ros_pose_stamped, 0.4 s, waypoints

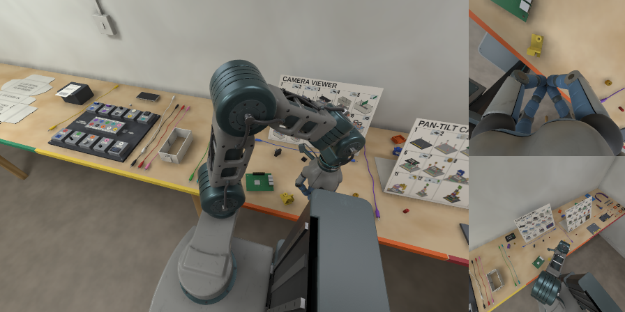R -197 -304 121, -1 0 -100, -100 0 1, 7, tips 0 -14 156, 13 0 156, 0 13 156, -13 0 156. Base. Head -74 50. Camera -38 89 720, 17 -61 -77, -96 -27 0
pose: {position: {x: -0.1971, y: -0.3037, z: 0.1211}, orientation: {x: 0.707, y: -0.707, z: -0.003, w: 0.003}}
gripper: {position: 0.0074}
thumb: {thumb_x: 0.0000, thumb_y: -0.0136, thumb_z: 0.1560}
index: {index_x: 0.0131, index_y: 0.0000, index_z: 0.1563}
middle: {middle_x: 0.0000, middle_y: 0.0128, middle_z: 0.1561}
ring: {ring_x: -0.0131, ring_y: 0.0000, ring_z: 0.1564}
base: {forward: 0.0000, left: 0.0000, turn_left: 0.000}
head: {pan: -1.298, tilt: 0.878}

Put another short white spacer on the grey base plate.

pose: {position: {x: -0.1982, y: -0.3037, z: 0.1208}, orientation: {x: 0.707, y: -0.707, z: -0.002, w: 0.002}}
gripper: {position: 0.0000}
thumb: {thumb_x: 0.0000, thumb_y: -0.0098, thumb_z: 0.1542}
index: {index_x: 0.0061, index_y: 0.0000, index_z: 0.1527}
middle: {middle_x: 0.0000, middle_y: 0.0065, middle_z: 0.1527}
ring: {ring_x: -0.0063, ring_y: 0.0000, ring_z: 0.1524}
base: {forward: -0.0443, left: 0.0000, turn_left: 0.000}
